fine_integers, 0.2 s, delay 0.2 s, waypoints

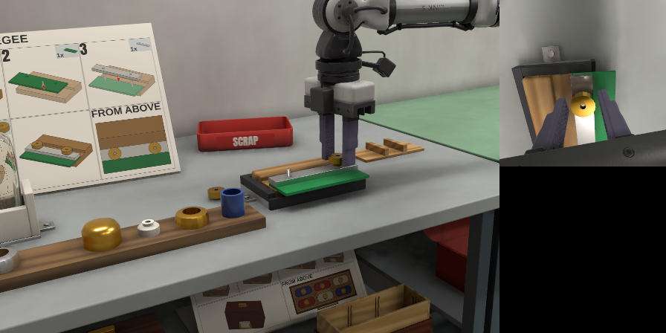R 613 196 860, 0 0 -100, -93 -37 0, 37. Base. Camera -200 514 1128, 93 -20 -31, -22 -97 -5
61315,19634,86023,-25996,17570,-19,3720,0,0,0

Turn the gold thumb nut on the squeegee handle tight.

61304,19700,86096,-28395,13404,-62,3720,-51,17,2
